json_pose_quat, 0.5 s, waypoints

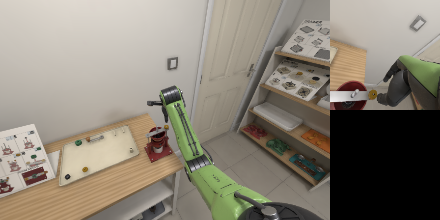R 612 -299 1114, 0 0 -100, 89 -46 0, 20, tips 15 23 124, 15 71 126, 7 44 74, -10 40 66. Base. Camera 127 -40 1581, 71 -36 -61, -46 -89 0
{"arm": {"position": [0.612, -0.299, 1.114], "rotation": [0.000, 0.855, 0.518, -0.002], "gripper": 0.020, "thumb": [0.015, 0.023, 0.124], "index": [0.015, 0.071, 0.126], "middle": [0.007, 0.044, 0.074], "ring": [-0.010, 0.040, 0.066]}, "base": [0.000, 0.000, 0.000]}

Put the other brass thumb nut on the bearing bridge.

{"arm": {"position": [0.654, -0.255, 1.111], "rotation": [-0.004, 0.802, 0.597, -0.013], "thumb": [0.016, 0.023, 0.124], "index": [0.016, 0.071, 0.126]}, "base": [0.000, 0.000, -0.001]}
